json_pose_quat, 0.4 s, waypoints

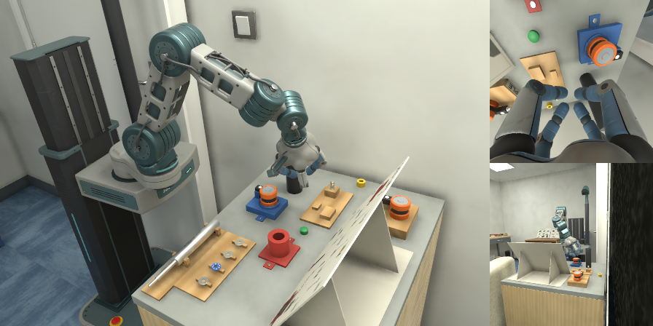R 544 128 134, -9 44 -89, -49 76 42, 22, tips 0 -22 154, 20 0 153, 0 19 153, -19 0 153. Base. Camera 916 -741 744, -46 72 -52, 87 49 -9
{"arm": {"position": [0.544, 0.128, 0.134], "rotation": [0.014, -0.257, 0.939, 0.229], "gripper": 0.022, "thumb": [0.000, -0.022, 0.154], "index": [0.020, 0.000, 0.153], "middle": [0.000, 0.019, 0.153], "ring": [-0.019, 0.000, 0.153]}, "base": [0.000, 0.000, 0.000]}

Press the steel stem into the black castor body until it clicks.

{"arm": {"position": [0.594, 0.197, 0.111], "rotation": [0.101, -0.378, 0.823, 0.412], "gripper": 0.037, "thumb": [0.000, -0.028, 0.158], "index": [0.028, 0.000, 0.157], "middle": [0.000, 0.028, 0.158], "ring": [-0.028, 0.000, 0.158]}}
